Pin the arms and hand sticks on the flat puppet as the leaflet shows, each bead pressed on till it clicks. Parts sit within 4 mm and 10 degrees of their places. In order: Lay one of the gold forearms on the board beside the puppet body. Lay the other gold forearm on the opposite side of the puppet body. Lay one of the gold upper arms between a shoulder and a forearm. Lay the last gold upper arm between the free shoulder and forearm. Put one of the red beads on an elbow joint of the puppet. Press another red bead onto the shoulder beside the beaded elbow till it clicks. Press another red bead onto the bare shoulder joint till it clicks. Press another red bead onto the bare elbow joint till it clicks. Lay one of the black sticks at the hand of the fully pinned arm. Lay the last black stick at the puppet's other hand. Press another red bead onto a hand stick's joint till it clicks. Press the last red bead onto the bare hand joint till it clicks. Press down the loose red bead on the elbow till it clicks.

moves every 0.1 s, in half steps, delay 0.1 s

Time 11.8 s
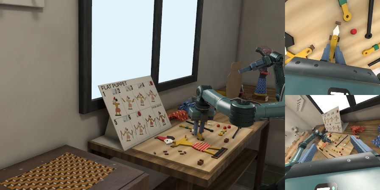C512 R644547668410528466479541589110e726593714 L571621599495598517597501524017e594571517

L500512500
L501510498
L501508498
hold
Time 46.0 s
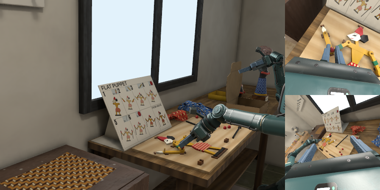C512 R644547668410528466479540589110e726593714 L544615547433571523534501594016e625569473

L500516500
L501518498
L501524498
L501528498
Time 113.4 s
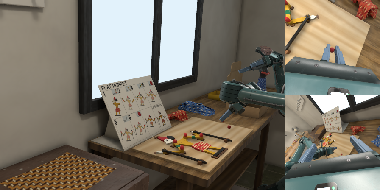C512 R644547668410528466479541589110e726593714 L602608623441579518530500595016e593558547

L428494421e496494386
L428500421e504498383
L430502422500498500500e512504389
L430500422e520506393
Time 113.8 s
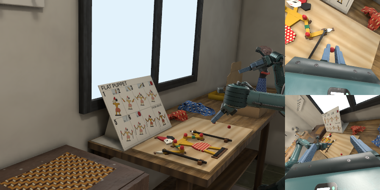C512 R644547668410528466479541589110e726594714 L589607608441579518530500595016e592557528

L428498421
L430500422
L430502422500498500500
L430500422
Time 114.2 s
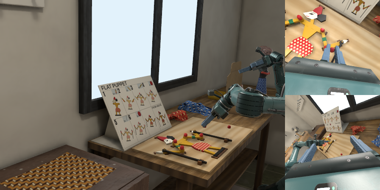C512 R644547668410528466479541589110e726593714 L572607589441579518529500596016e600560502

L428500421
L428500421e541504437
L429500424
L429498424500498500500
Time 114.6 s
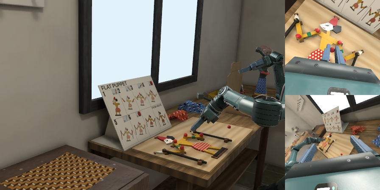C512 R644547668410528466479541589110e726593714 L556607572441579517528500596016e609562488

L428500421
L428502421
L429504424
L432510428
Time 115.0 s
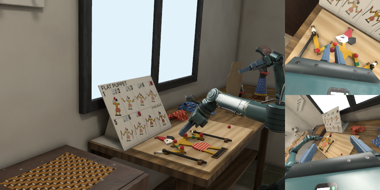C512 R644547668410528466479541589110e726593714 L543607557441579517528500596016e613563483

L438518433
L456524452500498500500
L475528473
L490520489
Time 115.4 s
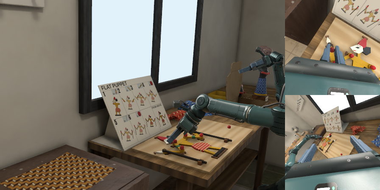C512 R644547667410528466479540589110e726593714 L531610544441579517527500596016e616565480

hold
hold
hold
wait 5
L489500504e494492508
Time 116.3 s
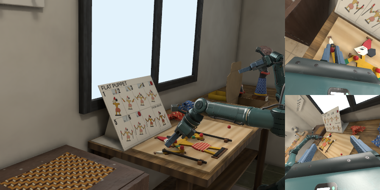C512 R644547668410528466479540589110e726593714 L529613542441579516527500596016e616566480

L481502507499502502500
L479504508
L484508506
L490510502
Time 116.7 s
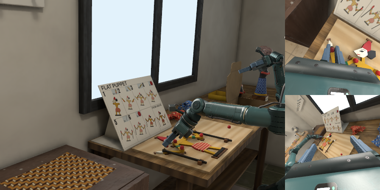C512 R644547668410528466479541589110e726593714 L526614543440579516528501596016e613565483

L497512501
L500510500
L500510500
hold
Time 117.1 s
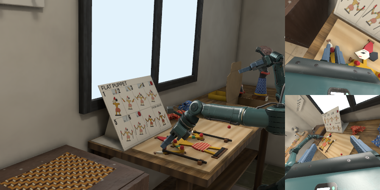C512 R644547668410528466479540589110e726593714 L525616544440578517528501596016e613565483

L500504500500500500510
hold
L500500500
hold
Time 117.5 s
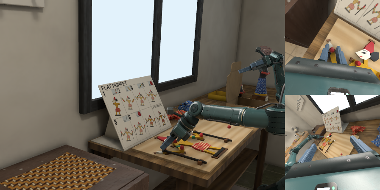C512 R644547668410528466479540589110e726593714 L525616544440578517528501596026e613565483

L500498500
L500488500498500495500
L498478499496500489500
L498480499494500480500
L498488499492500470500
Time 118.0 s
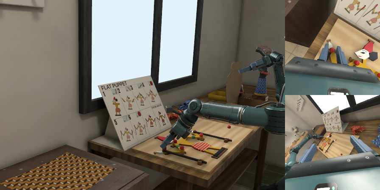C512 R644547668410528466479541589110e726593714 L525614544443581515528501596026e612565484

L497494501490500465500
L499494502488500464500
L503496499488498464500
L505498498490498465474
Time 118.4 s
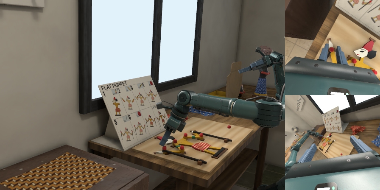C512 R644547668410528466479541589110e726593714 L525612544467594508528501596026e603561496

L506502496491500465500
L507504499491500467500
L505506498492500474500
L504504500492500483500
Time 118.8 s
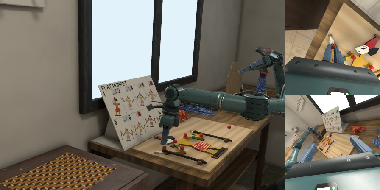C512 R644547668410528466479540589110e726593714 L526613544491600502528500596002e597560508

L503502497496500489500
L503502499499500493500
L501508498
L499512502498500499500
